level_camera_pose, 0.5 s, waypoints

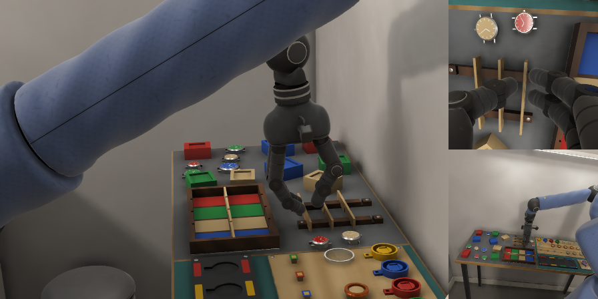R 120 495 1202, 12 99 1, -99 12 -7, 12, tips 0 -19 176, 15 16 178, -15 17 178. Base. Camera 550, -1 32 95, 100 5 0
R530624551512599501401512493012t500500500i500500500m500500500 B500500500

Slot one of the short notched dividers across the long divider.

R530630551512599501401512493012m500499500
